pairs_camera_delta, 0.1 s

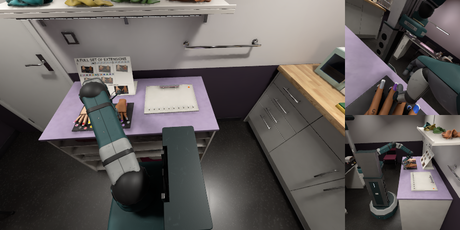R -348 42 882, 22 64 74, 29 68 -67, 17, tips 17 25 106, 17 69 108, 7 44 74. Base. Head -94 52. Camera 781, 0 -62 -78

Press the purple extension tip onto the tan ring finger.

position x=+7 y=+16 z=+3 rotation rx=-1.3 ry=+1.7 rz=-0.5 grip=-1 thumb thumb_x=+0 thumb_y=-1 thumb_z=+0 index index_x=+0 index_y=+0 index_z=+0 middle middle_x=+0 middle_y=+0 middle_z=+0 | base forward=+0 left=+0 turn_left=+0.0
